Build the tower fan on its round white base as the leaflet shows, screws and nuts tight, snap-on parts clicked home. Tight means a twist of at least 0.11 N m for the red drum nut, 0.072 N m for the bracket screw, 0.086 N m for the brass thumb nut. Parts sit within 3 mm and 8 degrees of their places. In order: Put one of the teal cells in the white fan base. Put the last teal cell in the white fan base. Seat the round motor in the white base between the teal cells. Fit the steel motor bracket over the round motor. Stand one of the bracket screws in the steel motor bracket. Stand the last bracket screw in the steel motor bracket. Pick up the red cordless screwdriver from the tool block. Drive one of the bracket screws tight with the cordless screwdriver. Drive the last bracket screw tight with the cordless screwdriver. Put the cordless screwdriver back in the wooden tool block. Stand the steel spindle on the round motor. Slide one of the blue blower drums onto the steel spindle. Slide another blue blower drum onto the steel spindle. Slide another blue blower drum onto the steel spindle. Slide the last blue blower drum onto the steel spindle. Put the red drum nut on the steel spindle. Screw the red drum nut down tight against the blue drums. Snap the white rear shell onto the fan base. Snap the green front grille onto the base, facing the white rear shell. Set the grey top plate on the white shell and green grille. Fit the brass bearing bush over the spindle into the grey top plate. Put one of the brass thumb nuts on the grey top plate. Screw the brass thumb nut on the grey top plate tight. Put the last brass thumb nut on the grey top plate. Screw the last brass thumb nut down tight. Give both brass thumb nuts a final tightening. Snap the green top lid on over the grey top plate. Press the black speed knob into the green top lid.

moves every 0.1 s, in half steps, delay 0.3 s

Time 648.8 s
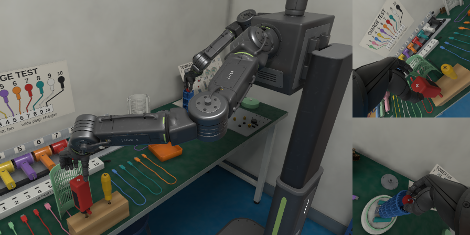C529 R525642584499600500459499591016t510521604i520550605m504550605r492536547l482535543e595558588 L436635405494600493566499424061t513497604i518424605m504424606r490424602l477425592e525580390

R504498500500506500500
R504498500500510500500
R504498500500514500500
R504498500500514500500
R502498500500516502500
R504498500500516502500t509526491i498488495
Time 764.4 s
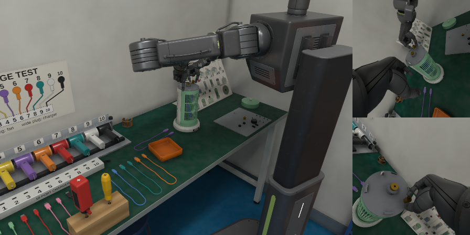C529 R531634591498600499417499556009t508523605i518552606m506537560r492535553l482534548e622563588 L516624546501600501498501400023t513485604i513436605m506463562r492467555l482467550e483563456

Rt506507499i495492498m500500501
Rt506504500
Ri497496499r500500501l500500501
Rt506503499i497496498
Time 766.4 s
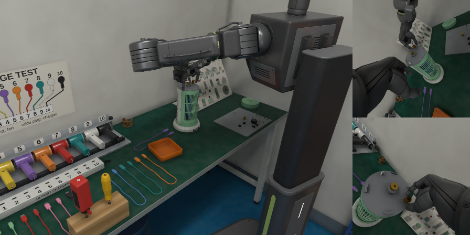C529 R532634591498600499417499556008t504524605i521550606m506537564r492535556l482534550e623563588 L516624546501600501498501400023t513485604i513436605m506463562r492467555l482467550e483563456

Rt507505499
hold
Rt506503500i497496499
Ri497496498
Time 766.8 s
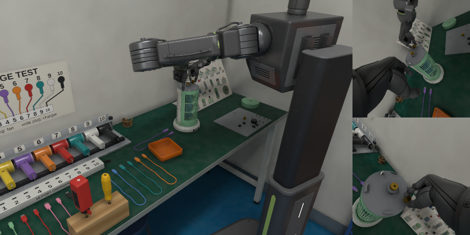C529 R532634591498600499417499556000t504530605i522545606m506537564r492535556l482534550e623563588 L516624546501600501498501400023t513485604i513436605m506463562r492467555l482467550e483563456

Rt507503499i496496498
Rt507504499i496496498
Rt508505498i496495498
hold
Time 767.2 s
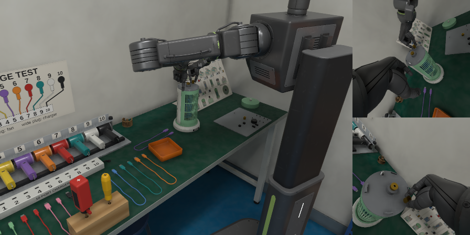C529 R532633591498600499417499556000t506529605i519546607m506537564r492535556l482534550e623563588 L516624546501600501498501400023t513485604i513436605m506463562r492467555l482467550e483563456

Rt507506498i498494498
Rt504500500i498500500
Rt503497500i499503500
Rt502496500i499505500
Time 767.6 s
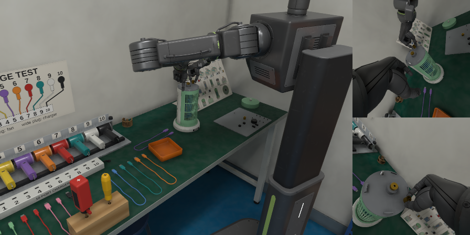C529 R532634591498600500417499556004t510526605i514548606m506537564r492535556l482534550e623563588 L516624546501600501498501400023t513485604i513436605m506463562r492467555l482467550e483563456

Rt500497500i501504500
Rt494499500i505502500
Rt490502500i510498500
Rt489505500i510495500
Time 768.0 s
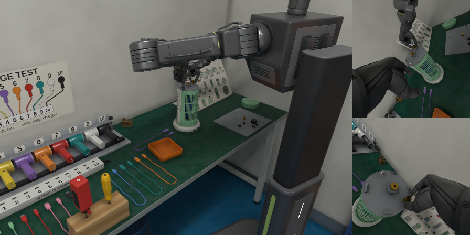C529 R532633591498600500417499556009t513523605i513552606m506537564r492535556l482534550e623563588 L516624546501600501498501400023t513485604i513436605m506463562r492467555l482467550e483563456

Rt494506500i506494500
Rt500507500i500493499
Rt505508499i496492498
Rt506507499i495492498
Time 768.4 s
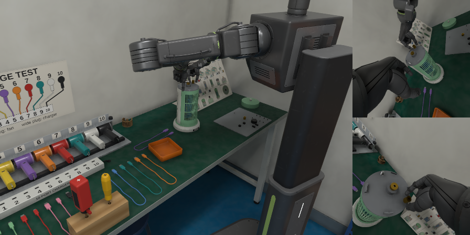C529 R532634591498600499417499556006t502525605i523550607m506537564r492535556l482534550e623563588 L516624546501600501498501400023t513485604i513436605m506463562r492467555l482467550e483563456

Rt506504500i497495499
Rt506503500i497496499
Rt506503499i497496498
Rt506503499i496496498
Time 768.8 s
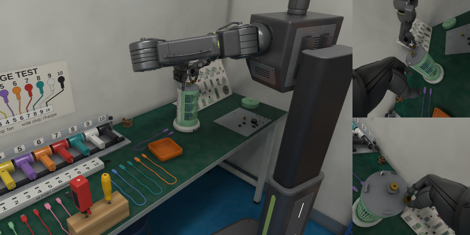C529 R532634591498600500417499556000t504530605i521545606m506537564r492535556l482534550e623563588 L516624546501600501498501400023t513485604i513436605m506463562r492467555l482467550e483563456

Rt507504499i496496498
Rt508504499i496495498
Rt508505498i497495498
Rt507506498i498494498
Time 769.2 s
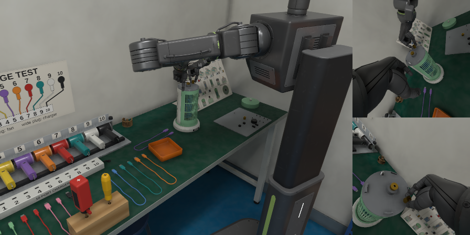C529 R532634591498600499417499556001t506529605i519546606m506537564r492535556l482534550e623563588 L516624546501600501498501400023t513485604i513436605m506463562r492467555l482467550e483563456

Rt506507498
Rt503499500i499502500
Rt502496500i499505500
Rt501496500
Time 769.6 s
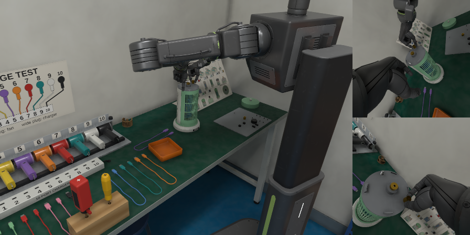C529 R532634591498600500417499556004t511526605i514548606m506537564r492535556l482534550e623563588 L516624546501600501498501400023t513485604i513436605m506463562r492467555l482467550e483563456

Rt497498500i503503500
Rt492501500i508499500
Rt489504500i511496500
Rt491506500i508494500
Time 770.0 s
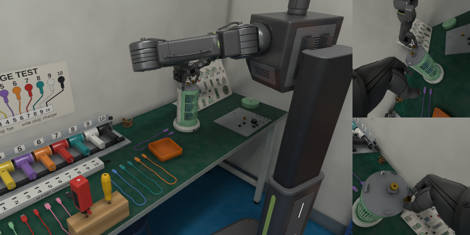C529 R532633591498600500417499556010t513522605i513552606m506537564r492535556l482534550e623563588 L516624546501600501498501400023t513485604i513436605m506463562r492467555l482467550e483563456

Rt497506499i503494499
Rt503507499i497493498
Rt506508499i495492498
Rt506504500i496495499
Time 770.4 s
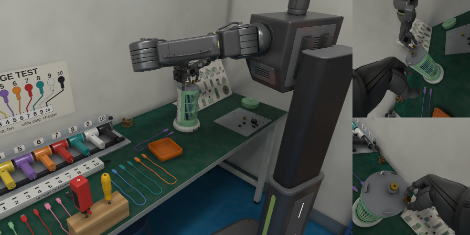C529 R532634591498600499417499556004t502526605i524548607m506537564r492535556l482534550e623563588 L516624546501600501498501400023t513485604i513436605m506463562r492467555l482467550e483563456

hold
Rt506503500i497496499
Rt507503499i497496498
Rt507503499i496496498
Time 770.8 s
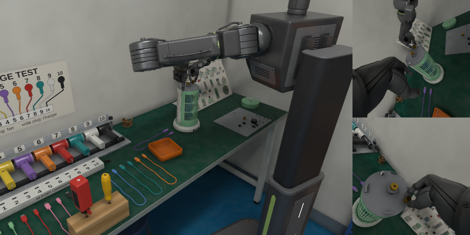C529 R532633591498600500417499556000t504530605i521545606m506537564r492535556l482534550e623563588 L516624546501600501498501400023t513485604i513436605m506463562r492467555l482467550e483563456

Rt508504499i496496498
Ri496495498
Rt507506498
Rt506506498i498494498
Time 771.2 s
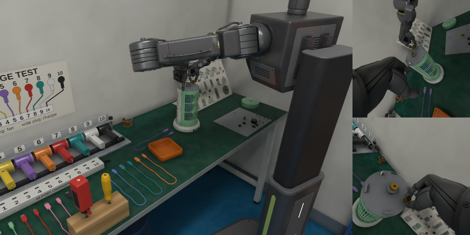C529 R532633591498600499417499556002t507528605i518547606m506537564r492535556l482534550e623563588 L516624546501600501498501400023t513485604i513436605m506463562r492467555l482467550e483563456

Rt504500500i499501500
Rt503497500i499504500
Rt502496500i499505500
Rt499497500i502503500
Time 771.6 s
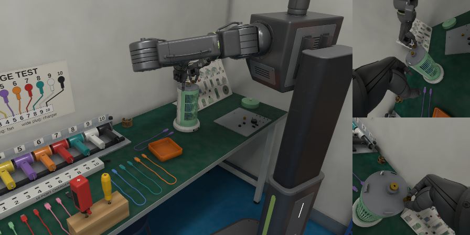C529 R532634591498600500417499556004t511526605i514548606m506537564r492535556l482534550e623563588 L516624546501600501498501400023t513485604i513436605m506463562r492467555l482467550e483563456

Rt493499500i506501500
Rt489503500i510497500
Rt489506500i509495500
Rt495507499i505494499
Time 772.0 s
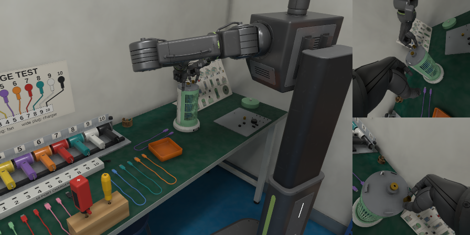C529 R532634591498600500417499556010t512522605i514553606m506537564r492535556l482534550e623563588 L516624546501600501498501400023t513485604i513436605m506463562r492467555l482467550e483563456

Rt501507499i499493499
Rt506508499i496492498
Rt506506499i495493498
Rt506503500i497495499
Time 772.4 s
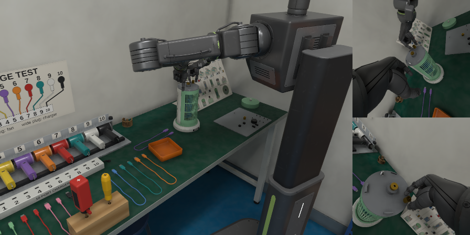C529 R532634591498600499417499556004t501527605i524548606m506537564r492535556l482534550e623563588 L516624546501600501498501400023t513485604i513436605m506463562r492467555l482467550e483563456

Ri497496499
Rt507502499i497496498
Rt507503499i496496498
R504500498t508504499i496496498
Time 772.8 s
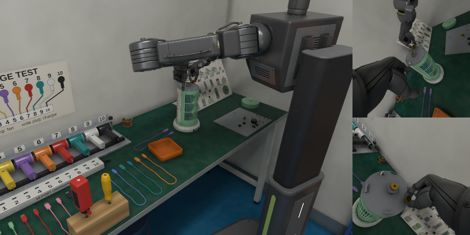C529 R532633591498600500417499556000t504530605i521545606m506537564r492535556l482534550e623563588 L516624546501600501498501400023t513485604i513436605m506463562r492467555l482467550e483563456

Rt508505499i496496498
Rt508506498i497496498
Rt508507498
hold
